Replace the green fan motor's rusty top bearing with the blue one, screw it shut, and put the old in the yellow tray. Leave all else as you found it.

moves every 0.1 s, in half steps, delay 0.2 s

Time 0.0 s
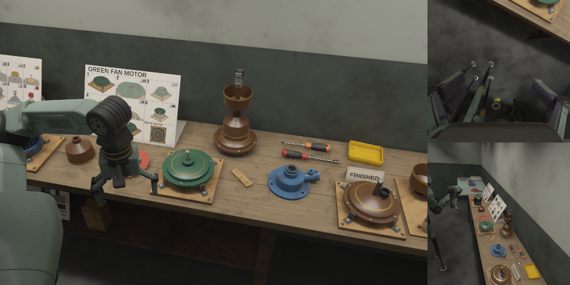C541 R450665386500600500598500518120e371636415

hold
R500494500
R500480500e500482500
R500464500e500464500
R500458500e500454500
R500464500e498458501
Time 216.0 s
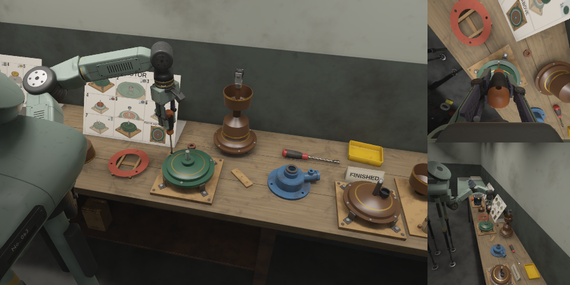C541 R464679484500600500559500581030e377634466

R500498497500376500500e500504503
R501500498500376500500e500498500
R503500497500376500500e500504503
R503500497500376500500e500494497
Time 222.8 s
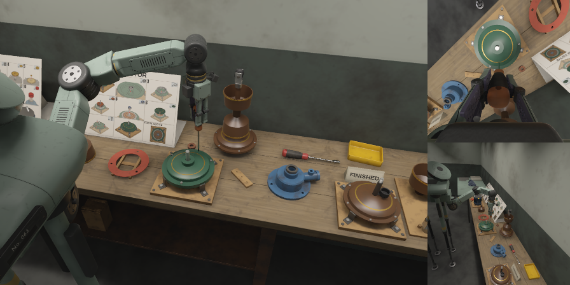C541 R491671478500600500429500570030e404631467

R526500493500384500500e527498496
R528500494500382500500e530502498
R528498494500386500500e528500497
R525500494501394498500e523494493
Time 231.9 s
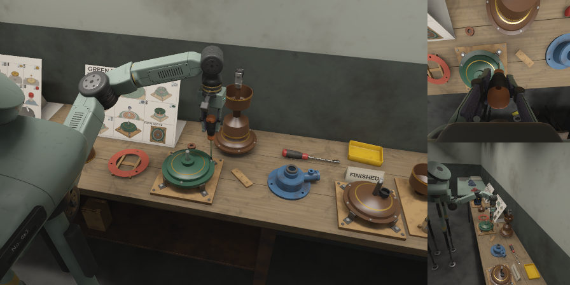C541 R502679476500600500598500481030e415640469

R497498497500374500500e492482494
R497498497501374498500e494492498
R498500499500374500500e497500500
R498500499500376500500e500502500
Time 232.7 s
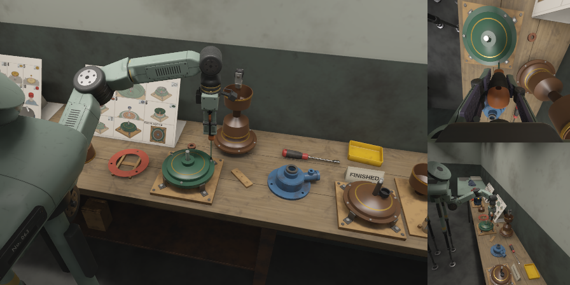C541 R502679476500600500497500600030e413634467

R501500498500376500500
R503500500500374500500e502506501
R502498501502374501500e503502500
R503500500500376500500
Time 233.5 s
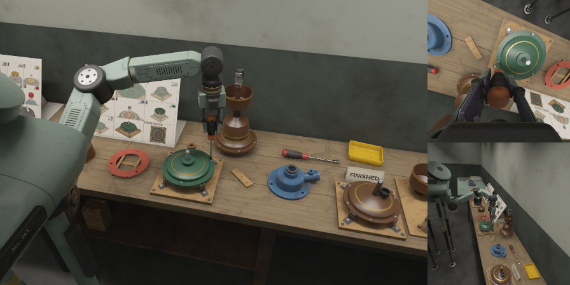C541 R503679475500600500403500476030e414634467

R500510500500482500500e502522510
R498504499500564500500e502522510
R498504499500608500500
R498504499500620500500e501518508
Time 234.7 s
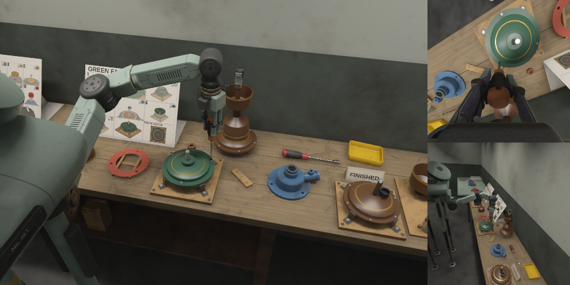C541 R502680475500600500430500571030e415644471

R499504504500620500500
R500504503502620501500e501496498
R500504503502618501500e498488496
R500504503500618500500
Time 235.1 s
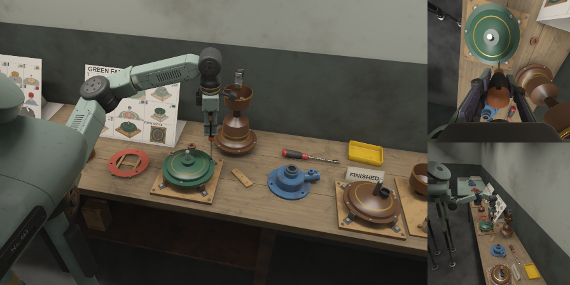C541 R502680476500600500507500600030e415646471

R502504504500620500500
R503504503500620500500e503498500
R503504503500616500500
R503504503500616500500
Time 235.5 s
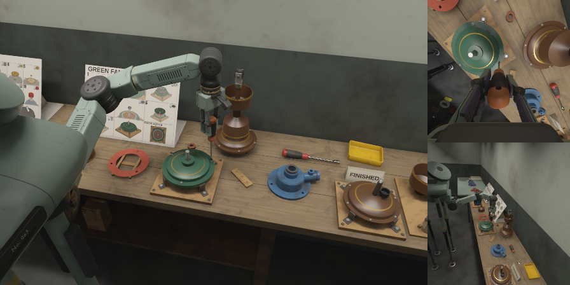C541 R502680476500600499579500561030e416646471

R503504503500618500500e501498498
R503504500501618498500e495488496
R503504500501618498500
R503504500501608498500
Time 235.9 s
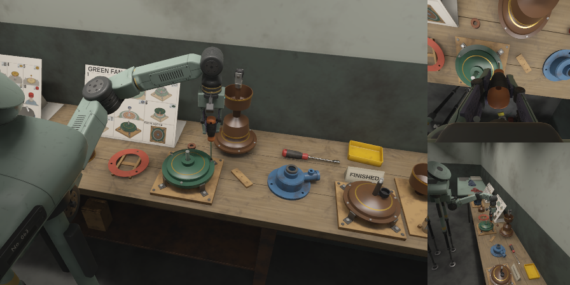C541 R502680476499600499598500482030e417645471

R502504501500572500500
hold
hold
R502504501
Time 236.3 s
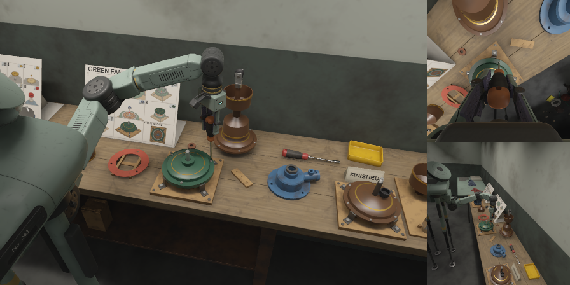C541 R503680476500600500562500422030e417646471

R502502501500498500500
R502498501500482500500
R500492500501458498500
R500490500501424498500
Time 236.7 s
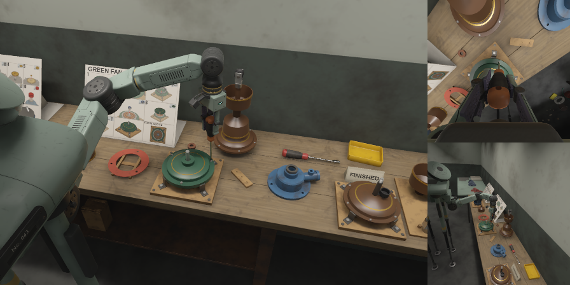C541 R503680476500600500561500421030e417646471

R497494500501392498500
R496498502500376500500
R497500500500374500500
R497498500500376500500
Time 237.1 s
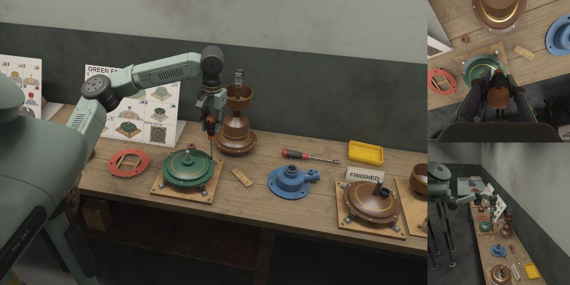C541 R503679476500600500591500460030e416643470

R497500497500374500500
R497500497500374500500
R498500496500374500500
R498498499500378500500e497484495
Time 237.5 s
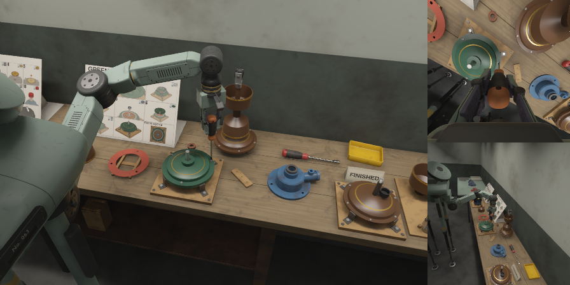C541 R502679476500600500589500546030e414638469

R498498499500374500500e497490497
R500500497500374500500e498498499
R500500497500374500500e500502500
R503498497500374500500
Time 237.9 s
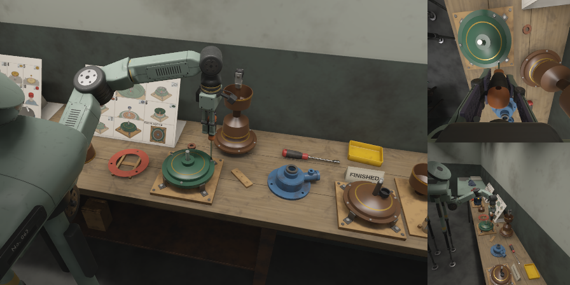C541 R502679476500600500519500598030e414635467

R501498498500376500500e502502501
R503500497500376500500
R503502500500374500500e505508504
R503498500502376501500e503500500
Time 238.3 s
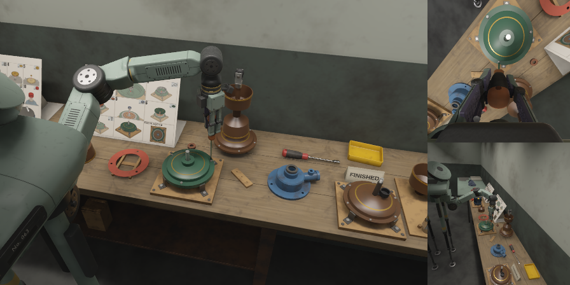C541 R502679475500600500436500577030e414634467

R503500500500374500500e502504501
R503498500500374500500e503500500
R502500501500378500500e503500500
R502506501502382501500e503506503
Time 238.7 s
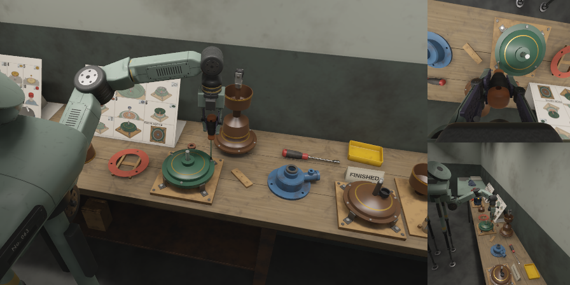C541 R503679475500600500400500497030e414634467

R502512501500402500500
R501510498500480500500
R498504499500564500500
R498504499500608500500
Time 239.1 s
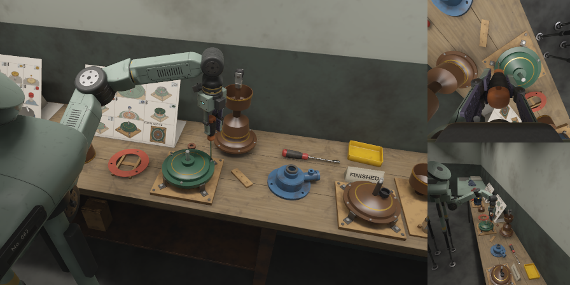C541 R503680475500600500433500425030e414635467

R497504500499618502500
R497504500500620500500
R497504500500620500500
R497504500500620500500
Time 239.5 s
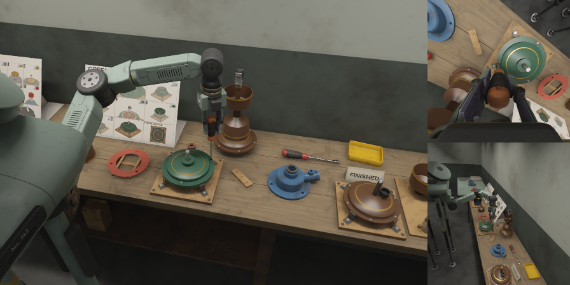C541 R503680475500600500403500475030e415639469

R499504502499618502500
R497504503499622502500
R497504503499620502500
R497504503500620500500e496506502
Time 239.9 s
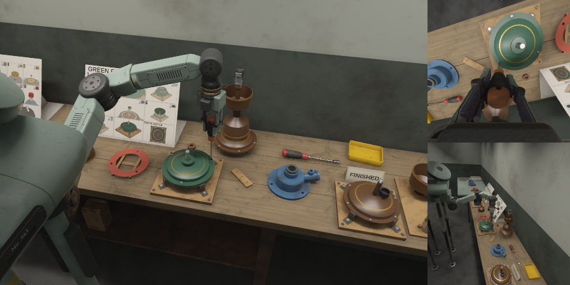C541 R502680475500600500417500555030e415643470

R497504503500618500500e496494499
R499504504500622500500
R500504503500620500500
R500504503502622501500e501496498
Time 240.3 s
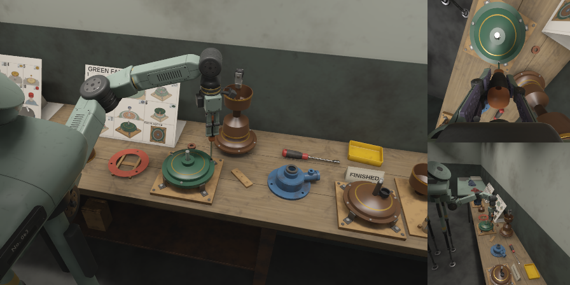C541 R502680475500600500485500599030e415644471

R500504503500620500500
R502504504500620500500
R502504504500618500500e503500500
R503504503502616501500e498490496
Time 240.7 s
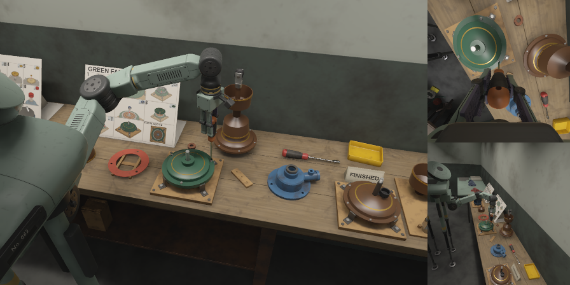C541 R502680476500600500565500576030e415645471

R503504503500620500500
R503504503500618500500
R503504503500618500500e498496499
R503504500501618498500
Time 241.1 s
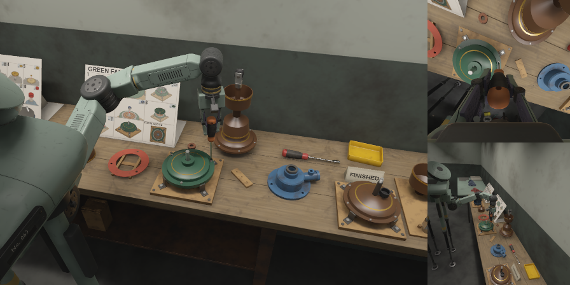C541 R502680476500600500600500503030e416645471

R503504500501612498500
R503504500500572500500
R502504501500530500500
hold
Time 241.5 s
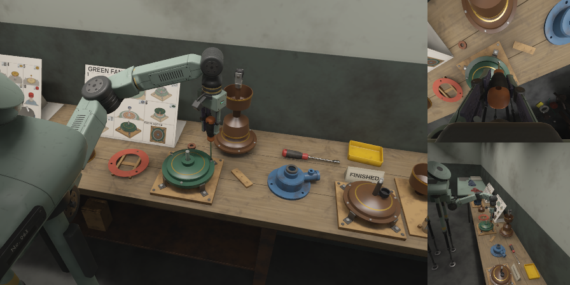C541 R503680476500600500571500429030e417646471

R500504500
R500502500501496498500
R500496500501480498500
R500492503500458500500
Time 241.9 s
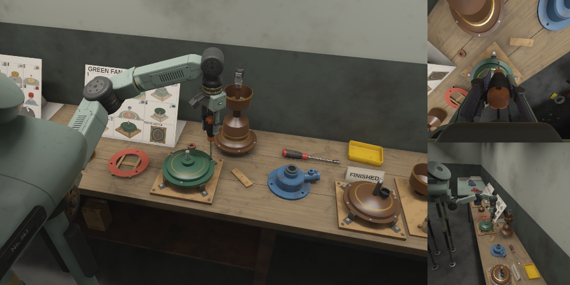C541 R503680476500600499561500420030e417646471

R499492502500424500500
R498496499501394498500
R497498500503378500500e489470491
R497498500500374500500
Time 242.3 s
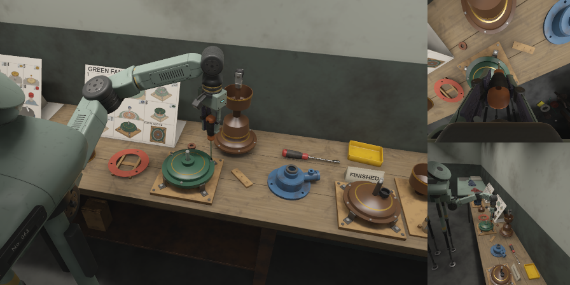C541 R503679476500600499581500442030e417644471

R497498500500376500500
R496500499500376500500
R497498497500374500500
R497498497500376500500
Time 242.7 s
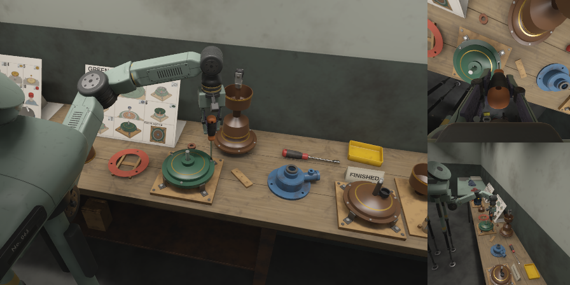C541 R502679476500600500597500525030e415639469

R500498497500374500500e494490495
R500500497501376498500
R500500497500376500500e497508503
R500498497500376500500
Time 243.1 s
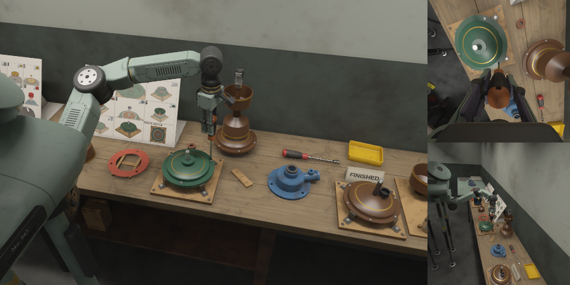C541 R502679476500600500540500592030e414634467

R501500498500376500500e502502501
R501500498500376500500e500500500
R503500497500376500500e501498498
R503500500500376500500e503502500
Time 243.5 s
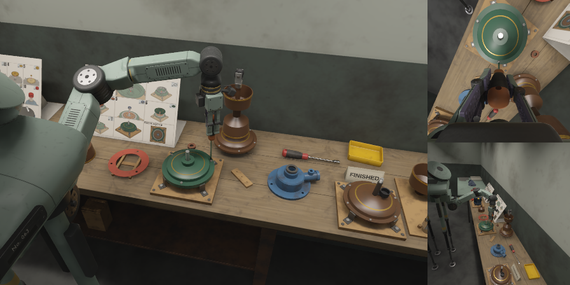C541 R502679475500600500454500589030e413634467

R504498498500374500500
R503500500500376500500e503506503
R503498500502372501500
R503502503500376500500e503506503
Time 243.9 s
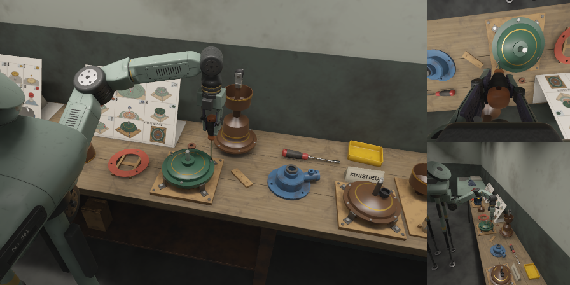C541 R502679475500600500402500521030e414634467

R502506501500380500500e502508504
R502512501500404500500
R500510500500482500500
R498504499500564500500
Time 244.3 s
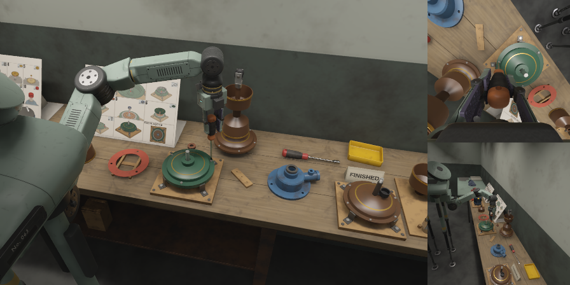C541 R503680475500600500422500437030e414635467

R498504499500608500500
R498504499500620500500
R498504499500618500500
R497504500500618500500
